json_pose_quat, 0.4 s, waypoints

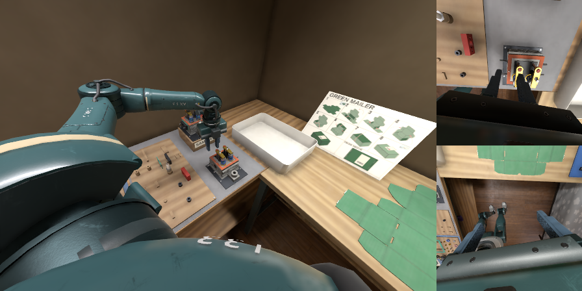R 367 -311 493, 0 0 -100, 0 -100 0, 110. L 452 362 152, 0 0 -100, 91 -42 0, 32. Base. Head 38 42. Camera 95 51 583, 58 46 -67, 62 -79 0
{"right": {"position": [0.367, -0.311, 0.493], "rotation": [0.000, -1.000, 0.001, 0.000], "gripper": 0.110}, "left": {"position": [0.452, 0.362, 0.152], "rotation": [0.000, -0.843, -0.538, 0.000], "gripper": 0.032}, "base": [0.000, 0.000, 0.000], "head": [0.664, 0.734]}

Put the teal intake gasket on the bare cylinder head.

{"right": {"position": [0.367, -0.310, 0.493]}, "left": {"position": [0.397, 0.446, 0.135], "rotation": [0.004, -0.950, -0.312, 0.000], "gripper": 0.079}, "head": [0.662, 0.733]}
